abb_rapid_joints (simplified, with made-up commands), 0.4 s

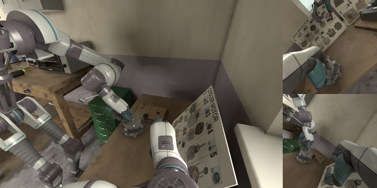R joints 77 30 -42 72 119 -80 -76, 771 -63 169, -9 56 -82, -14 81 57, 19, tips 24 31 133, 25 86 135, 8 54 93. L joints 67 43 -66 134 19 -97 59, 551 97 77, 3 18 -98, -99 16 0, 0, tips 24 -45 133, 27 -70 135, 9 -54 92. Torso joints 457. Base. Camera 811 -359 535, -27 82 -51, 96 28 -4
T_ROB_R: MoveAbsJ [76.5,29.9,-42.4,71.6,119.2,-80.0,-76.0], v10, fine, tool0;
T_ROB_R: g_MoveTo 19.1;
T_ROB_R: Set_thumb [24.4,30.7,133.4];
T_ROB_R: Set_index [25.4,86.2,135.1];
T_ROB_R: Set_middle [8.4,54.2,92.5];
T_ROB_L: MoveAbsJ [67.0,43.4,-65.6,134.2,19.1,-96.9,59.4], v10, fine, tool0;
T_ROB_L: g_MoveTo 0.0;
T_ROB_L: Set_thumb [24.0,-45.4,132.6];
T_ROB_L: Set_index [27.1,-70.4,135.1];
T_ROB_L: Set_middle [9.0,-54.3,92.2];
Set_torso [457.4];
Set_base [0.0,0.0,0.0];

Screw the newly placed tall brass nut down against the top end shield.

T_ROB_R: MoveAbsJ [76.5,29.9,-42.4,71.5,119.2,-80.0,-76.1], v10, fine, tool0;
T_ROB_R: Set_thumb [24.4,30.1,133.4];
T_ROB_R: Set_index [25.4,86.2,135.0];
T_ROB_R: Set_middle [8.4,54.8,92.7];
T_ROB_L: MoveAbsJ [70.1,52.0,-67.5,133.7,31.2,-72.3,34.9], v100, fine, tool0;
T_ROB_L: Set_thumb [25.1,-49.8,131.2];
T_ROB_L: Set_index [28.2,-65.8,133.6];
T_ROB_L: Set_middle [9.0,-54.0,85.0];
Set_base [0.0,-0.1,0.0];
